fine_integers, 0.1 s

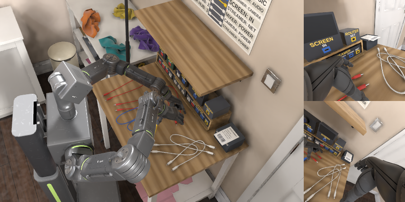R 470 -64 339, 0 0 -100, 100 0 0, 81, tips 13 -10 103, 18 89 104, 3 90 105, -11 90 102, -24 88 86. L 597 150 68, -2 -50 -86, -100 3 1, 61, tips 13 11 103, 13 -89 104, 5 -37 63, -9 -34 56, -18 -33 50. Base. Camera 186 -745 1395, 17 60 -78, 97 -23 4
46987,-6419,33878,22217,22208,-35,8060,1253,-1035,10329,1775,8898,10427,330,8962,10528,-1055,8989,10218,-2367,8784,8576,59738,14973,6807,18922,-19436,5036,6079,1271,1056,10323,1315,-8893,10388,546,-3673,6255,-858,-3375,5556,-1780,-3305,4995,0,0,0

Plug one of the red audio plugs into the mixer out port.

46981,-6391,33866,22224,22221,-21,8060,1252,-1034,10329,1776,8898,10428,330,8961,10529,-1056,8989,10218,-2368,8783,8577,59786,14559,6560,18953,-19508,5027,6124,1260,1030,10331,1332,-8902,10424,548,-3673,6247,-863,-3378,5553,-1754,-3313,4988,6,-16,-6
